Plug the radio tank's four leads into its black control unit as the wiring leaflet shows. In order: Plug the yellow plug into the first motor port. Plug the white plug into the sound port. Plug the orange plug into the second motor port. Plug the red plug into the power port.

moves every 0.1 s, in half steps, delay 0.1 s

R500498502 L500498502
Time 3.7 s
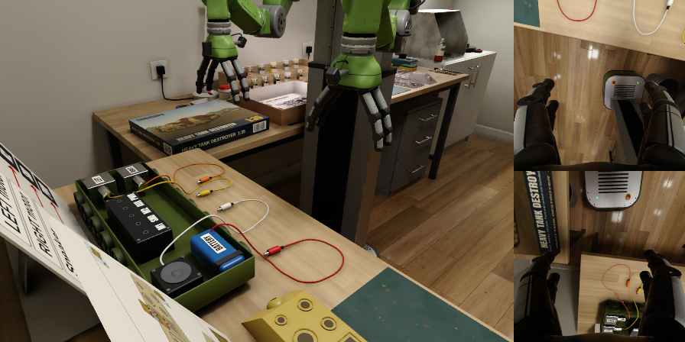C527 R475559483500600500574500433126t518426647i518574647m482574647r482426647e507520549 L543559409500600500426500567126t518574647i518426647m482426647r482574647e577520475

hold
hold
R502500502
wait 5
R500500502 L502500502
R497506492t500506500i500494500m500494500r500506500 L510500498500496500500
R493514483t500512500i500489500m500489500r500511500 L519498494500494500500
R489522472t500511500i500489500m500489500r500511500 L530498488500490500500
R486528466t500509499i500490499m500490499r500510499 L538500485500486500500
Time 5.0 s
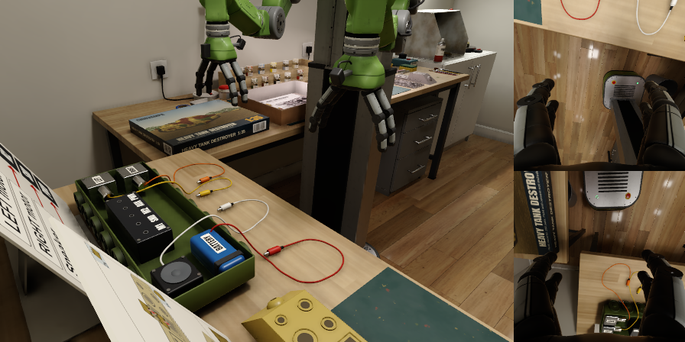C527 R474561481500600500574500433119t518433647i518567647m482567647r482433647e506521547 L545559409500600500424500565126t518574647i518426647m482426647r482574647e577520475

R483532462t500506500i500489500m500489500r500511500 L546500484500482500500
R483532462t500505500i500489500m500489500r500511500 L552498482500482500500
R485530462498498500500t500505500i500488500m500488500r500512500 L554498484498482500500
R485528464t500507500i500489498m500489498r500511498 L552498486498482498500
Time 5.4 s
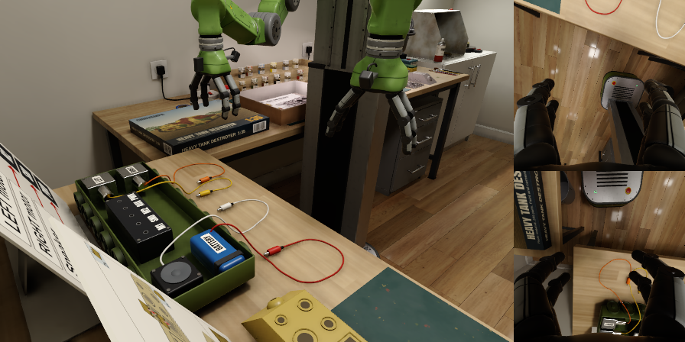C527 R470568473500600501574500433095t518443647i518554647m482554647r482446647e503525540 L555559405500600500417500555126t518574647i518426647m482426647r482574647e578519475

R486528468t500508500i500489493m500489493r500511493 L549498491500484498500
R487524472t500508500i500488487m500488487r500512487e494506487 L543498492500486500500e505504495
R490518477t500509497i500488486m500488486r500512486 L536498496500488500500e503506495
R493510485t500509494i500489491m500489491r500511491 L526498497500490498500
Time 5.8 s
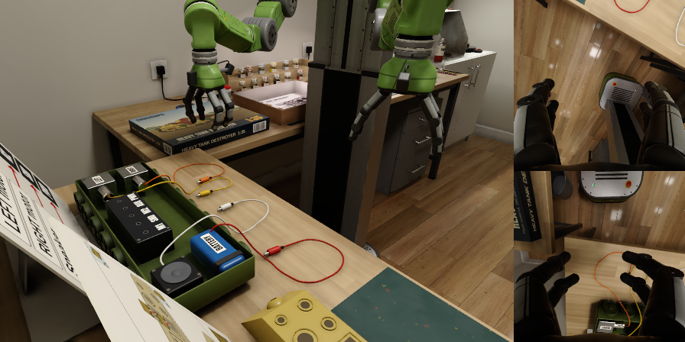C527 R467574465500600500575500434070t518452647i518538640m482538640r482462640e500528533 L565559402499600500410500544126t518574647i518426647m482426647r482574647e580519474

R497504494t500509491i500489496m500489496r500511496
Rt500510488i500490499m500490499r500510499 L504498501
Rt500511489i500494499m500494499r500506499
R501500504t500509494i500495500m500495500r500505500
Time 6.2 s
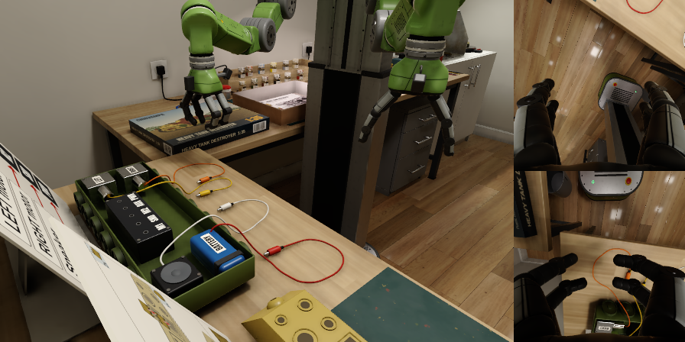C527 R466576463500600500575500434044t518465637i518525631m482525631r482475631e499528531 L569559401500600500408500540126t518574647i518426647m482426647r482574647e580520474

Rt500507498
Rt500505500i500498500m500498500r500502500
Rt500505500 L499498504
R501498504t500504499i500498499m500498499r500502499
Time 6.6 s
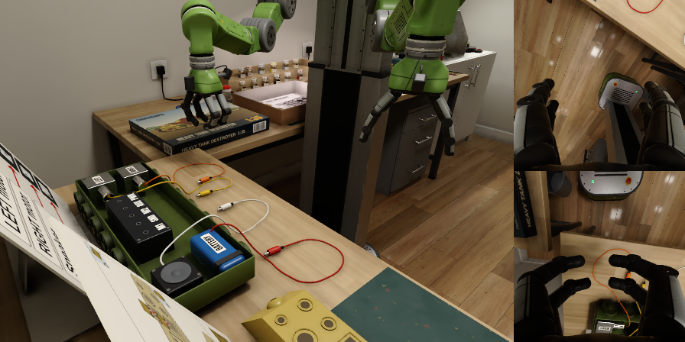C527 R466576463500600500575500434029t518475631i518520631m482520631r482480631e499528532 L569559401500600500409500540126t518574647i518426647m482426647r482574647e580520474

Rt500505498i500494497m500494497r500506497
Rt500501500i500499500m500499500r500501500
Rt500501501i500502501m500502501r500498501
Rt500500501
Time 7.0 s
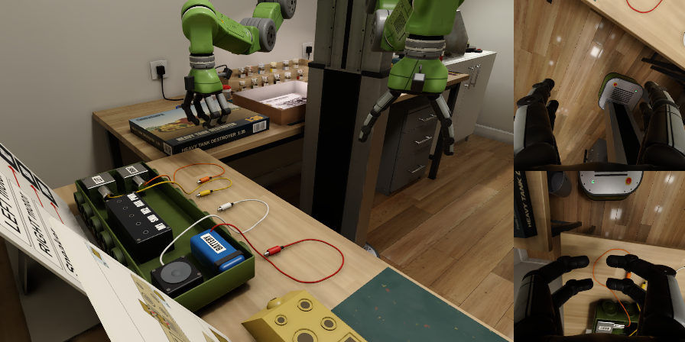C527 R466576463500600500575500434021t518480630i518517629m482517629r482483629e499528532 L569559401500600500409500540126t518574647i518426647m482426647r482574647e580520474

B501502499
B506510495
B512520489
B518530483
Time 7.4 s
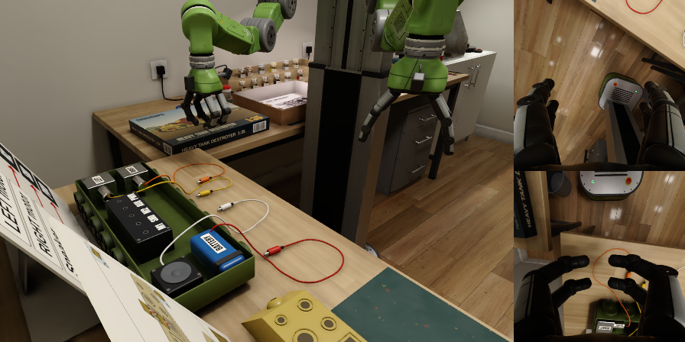C527 R466576463500600499575499433024t518480631i518520631m482520631r482480631e499528530 L568559401500600499409501541126t518574647i518426647m482426647r482574647e580520472

B523539478
B528546474
B531550471
B533554469
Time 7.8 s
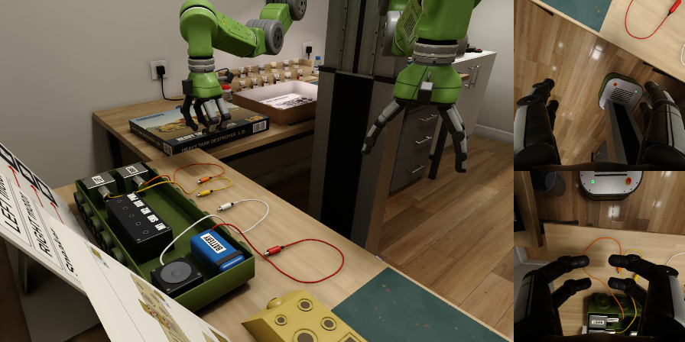C527 R468576450500600500570500429024t518480631i518520631m482520631r482480631e505528516 L566559382500600500412500547126t518574647i518426647m482426647r482574647e582520453

B533555468
B533554469
B531551471
B528547473
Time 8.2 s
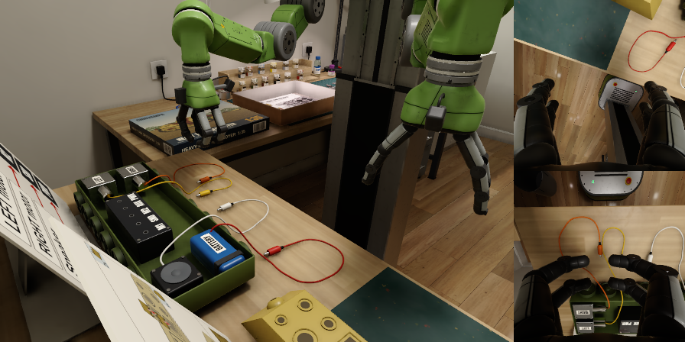C527 R467576432500600500563500422024t518480631i518520631m482520631r482480631e511528495 L559559354500600500416500555126t518574647i518426647m482426647r482574647e582520424

B525541477
B520532482
B513523487
B507513492
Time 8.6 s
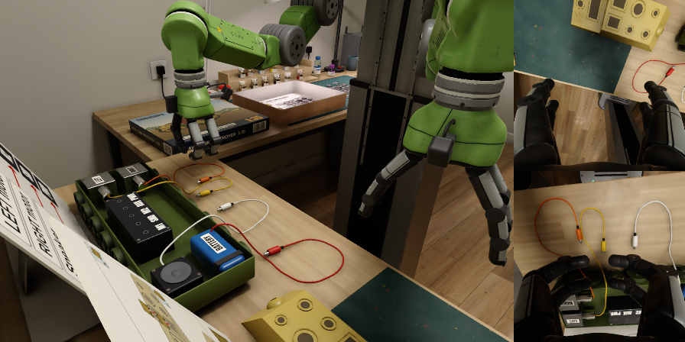C527 R466576418500600500557500418024t518480631i518520631m482520631r482480631e514528478 L552560334500600500420500561126t518574647i518426647m482426647r482574647e580520403

hold
hold
hold
hold
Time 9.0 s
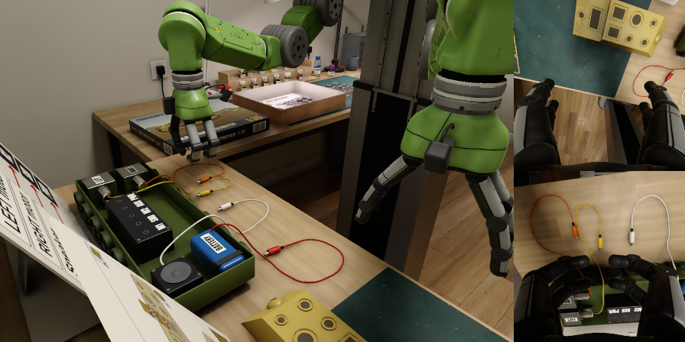C527 R466576417500600500556500417024t518480631i518520631m482520631r482480631e515528475 L550559331500600500421500562126t518574647i518426647m482426647r482574647e579519400

hold
R508510501
R518520509
R523532516
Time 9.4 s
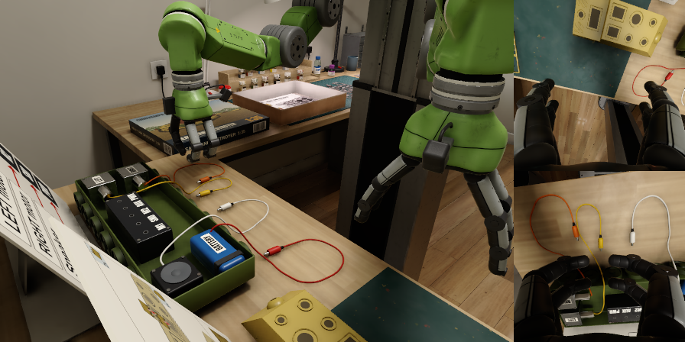C527 R466577417500600500556500417024t518480631i518520631m482520631r482480631e515529475 L550559331500600500421500562126t518574647i518426647m482426647r482574647e579520399

R522540518
R519548517
R519552513
R516552509
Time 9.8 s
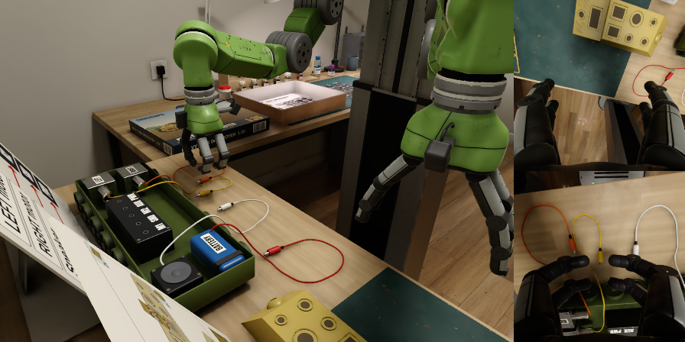C527 R471586420500600500556500417024t518480631i518520631m482520631r482480631e519533479 L550559331500600500421500562126t518574647i518426647m482426647r482574647e579520399

R514552508
R512546508
R509542506
R505532505
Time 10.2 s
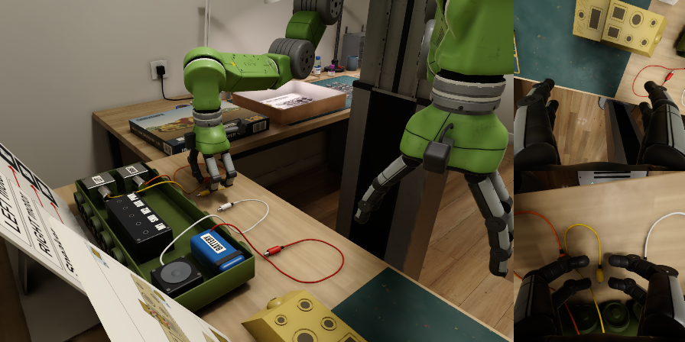C527 R474597421500600500556500417024t518480631i518520631m482520631r482480631e521537482 L550559331500600500421500562126t518574647i518426647m482426647r482574647e579520399

R503520504
R500510502
R500502502
hold
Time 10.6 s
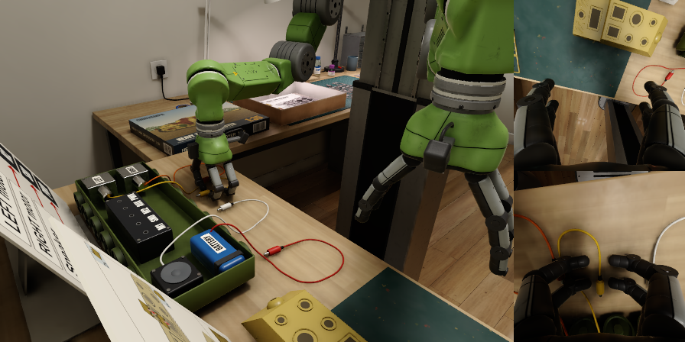C527 R475602421500600500556500417024t518480630i518520630m482520630r482480630e522539483 L550559331500600500421500562126t518574647i518426647m482426647r482574647e579520399

R500502502502500500500
hold
hold
R501506504
R501508504
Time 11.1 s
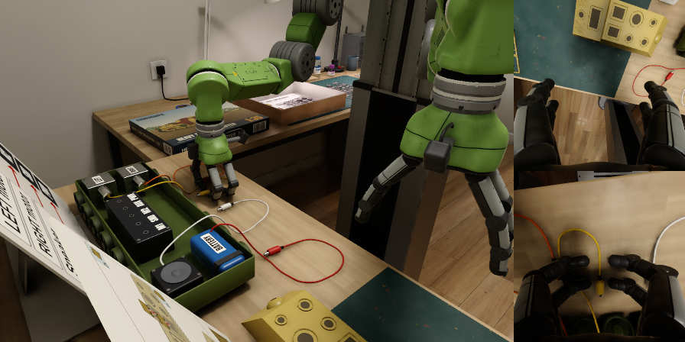C527 R475602421500600500556500417023t518480630i518520630m482519630r482480630e522539482 L550559331500600500421500562126t518574647i518426647m482426647r482574647e579520399

hold
R501508504m500501501
Ri500501501
hold
Rt500503501i500498501m500498501r500502501
Rt500505501i500496501m500496501r500504501
Rr500505500
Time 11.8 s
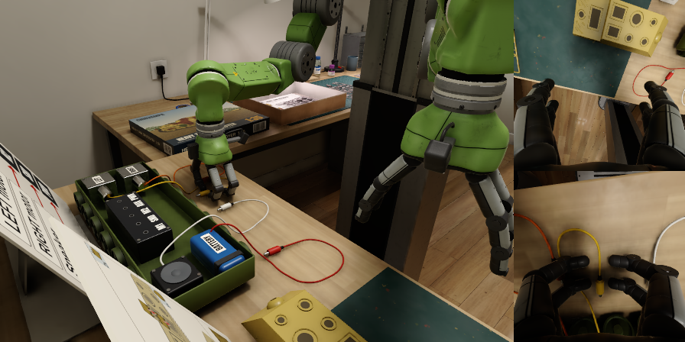C527 R475602421500600500556500417023t518481630i518520630m482519630r482480630e522539482 L550559331500600500421500562126t518574647i518426647m482426647r482574647e579520399

Rt500503500i500495500m500495500r500505500
Rt500503500i500495500m500495500r500505500
Ri500495500r500504500
R503508504500500500500t500503501i500496501m500496501r500504501
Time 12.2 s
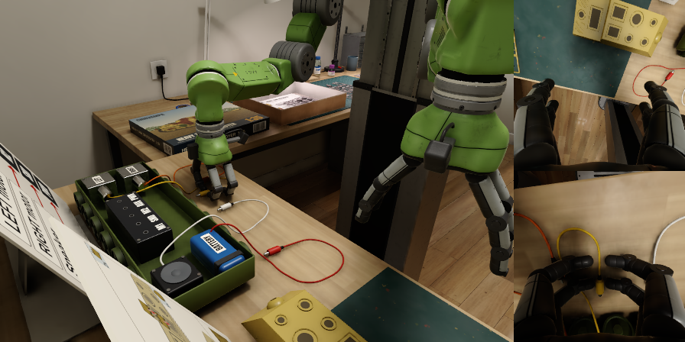C527 R474602421500600500556500417013t518486630i518514630m482514630r482486630e521539482 L550559331500600500421500562126t518574647i518426647m482426647r482574647e579520399

Rt500503501i500496501m500501501r500499501
Rt500503501i500496501
Rt500504500i500495500
Ri500495500
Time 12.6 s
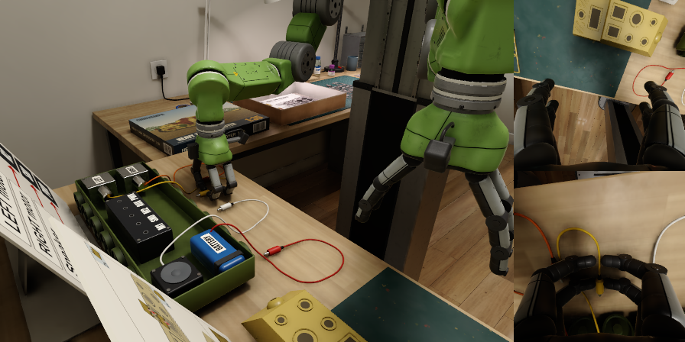C527 R474602421499600500556500417004t518489630i518509630m482513630r482487630e522539482 L550559331500600500421500562126t518574647i518426647m482426647r482574647e579520399

Rt500503500
Rt500503501i500496501
Ri500496501
Rt500504500i500495500
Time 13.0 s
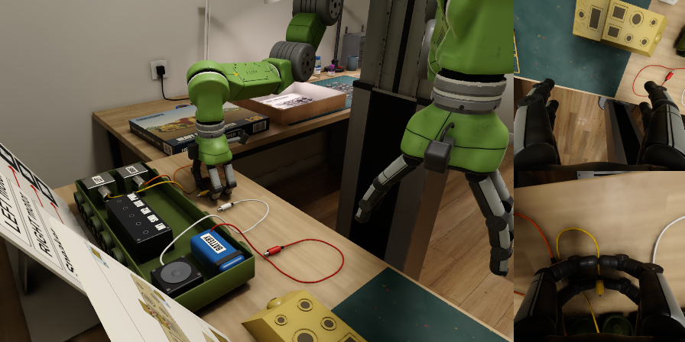C527 R474602421500600500556500417000t518492630i518506630m482513630r482487630e522539482 L550559331500600500421500562126t518574647i518426647m482426647r482574647e579520399

R501510506t500500499i500498499m500498499r500502499
Rt500503498i500495497m500494498r500506498
Rt500504497i500493496m500493497r500507497
hold
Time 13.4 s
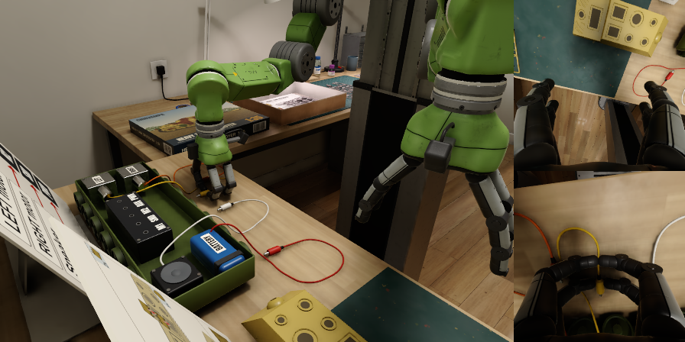C527 R474602421500600500556500417000t518492630i518506630m482513630r482487630e521539482 L550559331500600500421500562126t518574647i518426647m482426647r482574647e579520399

hold
R503496506496500503500t500509495i500486492m500487493r500513493
R503484506493496507500t500515489i500477482m500477484r500523484
R500464500487484519500t500520483i500470473m500471476r500529476
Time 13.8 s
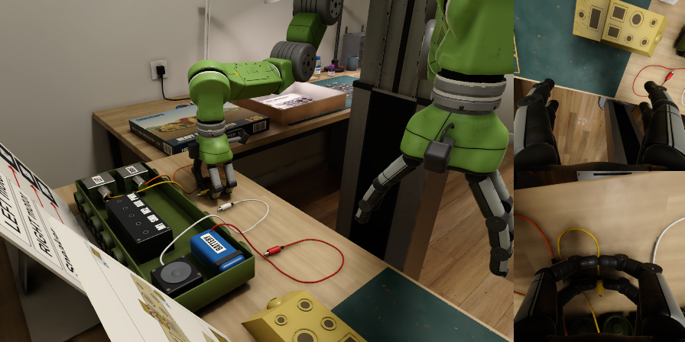C527 R475602421499600498557500418000t518493630i518505630m482511629r482489630e522539483 L550559331500600500421500562126t518574647i518426647m482426647r482574647e579520399

R499452494485470531500t500520483m500471476r500529476
R496452491487452543500t500520483m500472477
R489458486493438550500m500472478r500529477
R484464481498434555500
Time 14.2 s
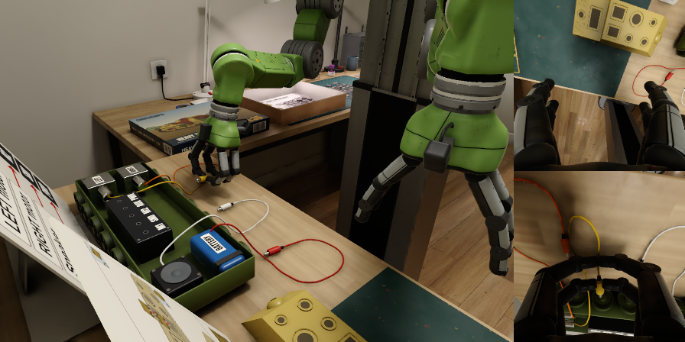C527 R473592419475596485577510437000t518494630i518505630m482510628r482489629e529539492 L550559331500600500421500562126t518574647i518426647m482426647r482574647e579520399

R482466477502434557500i500470473
R481468473506436556500
R480470469508438555500
R482472467510442557500
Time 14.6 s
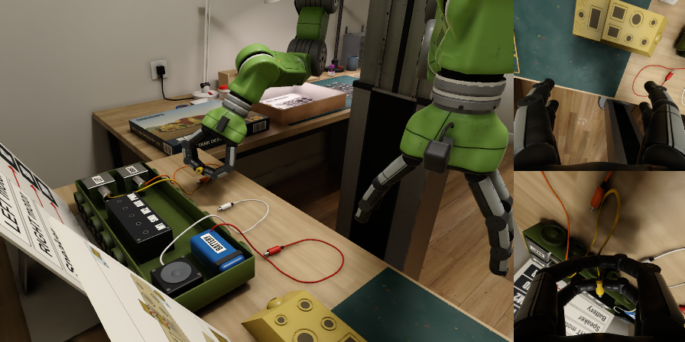C527 R468584413449580469586547480000t518494630i518505630m482510628r482489629e533539501 L550559331500600500421500562126t518574647i518426647m482426647r482574647e579520399

R481472465512444557500
R481472463512446557500
R483474462514452556500
R485476460515454558500
